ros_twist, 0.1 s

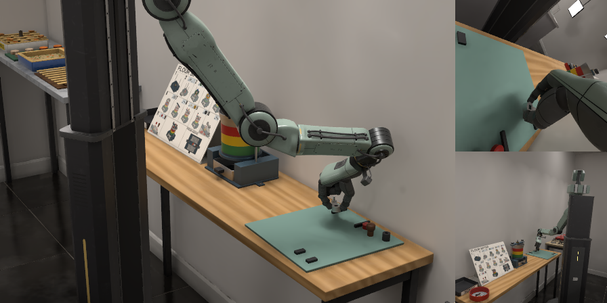R 432 348 67, 0 31 -95, -100 -2 -1, 7, tips 19 38 148, 23 77 150, 8 53 77, -14 50 69. Base. Camera 987 -1582 966, -40 85 -35, 91 42 0

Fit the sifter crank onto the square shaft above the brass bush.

twist: {linear: {x: -0.113, y: 0.077, z: 0.107}, angular: {x: -0.03, y: -0.02, z: -0.55}}
gripper: {position: 0.000}
thumb: {thumb_x: 0.000, thumb_y: 0.000, thumb_z: 0.000}
index: {index_x: 0.000, index_y: 0.000, index_z: 0.000}
middle: {middle_x: 0.000, middle_y: 0.000, middle_z: 0.000}
ring: {ring_x: 0.000, ring_y: 0.000, ring_z: 0.000}
cmd_vel: {linear: {x: 0.000, y: 0.000}, angular: {z: 0.00}}
